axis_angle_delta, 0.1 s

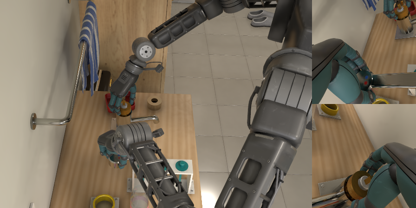R 552 -60 113, 0 -1 -100, 35 94 -1, 53, tips 15 13 124, 24 81 125, 7 81 125, -10 40 66. L 430 236 207, 0 0 -100, -88 47 0, 36, tips 15 -20 124, 23 -71 125, 6 -70 125, -10 -43 56. Base. Camera 60 919 1155, 26 -68 -68, -91 -40 5

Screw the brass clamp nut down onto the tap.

right position: 0.0 0.2 0.0; rotation: 0.01 0.00 1.00 16.7; gripper: 5.1; thumb: 0.0 0.3 0.0; index: 0.0 -0.3 0.0; middle: 0.0 -0.3 0.0; ring: 0.0 0.0 -0.1
left position: 0.0 0.0 0.0; gripper: 2.0; thumb: 0.2 -3.4 -1.1; index: -0.2 1.9 -0.6; middle: 0.0 1.6 -0.6; ring: 0.0 0.1 0.0
base: 0.0 0.0 0.0
